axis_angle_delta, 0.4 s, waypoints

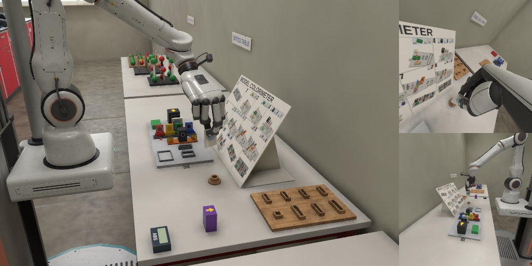R 505 -55 172, 4 -2 -100, 37 -93 3, 4, tips 21 53 176, 34 77 179, 9 79 177, -14 61 79, -31 60 72. Base. Camera 245 -1022 592, 21 89 -40, 97 -23 -1

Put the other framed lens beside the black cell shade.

position: -2.9 9.8 -1.7; rotation: 0.05 0.07 -1.00 12.4; gripper: 0.0; thumb: 0.2 1.8 -0.6; index: -0.3 -1.0 -0.4; middle: -0.1 -0.7 -0.3; ring: 0.0 0.0 0.0; little: 0.0 0.0 0.0
base: 0.0 0.0 0.0
